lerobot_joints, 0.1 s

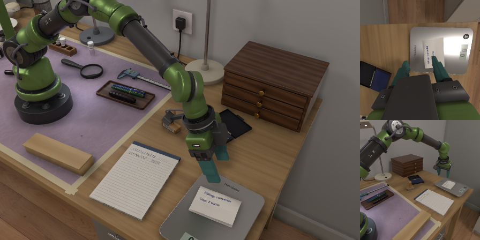R joints 50 50 -24 66 15 57 -44, 302 -540 102, 23 -27 -93, -76 -65 0, 60. Camera -4 -932 683, 35 66 -67, 88 -47 0
{"j1.pos": 49.5, "j2.pos": 49.5, "j3.pos": -23.7, "j4.pos": 66.3, "j5.pos": 15.0, "j6.pos": 57.0, "j7.pos": -44.1, "grip.pos": 64}

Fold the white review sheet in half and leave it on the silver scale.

{"done": true}
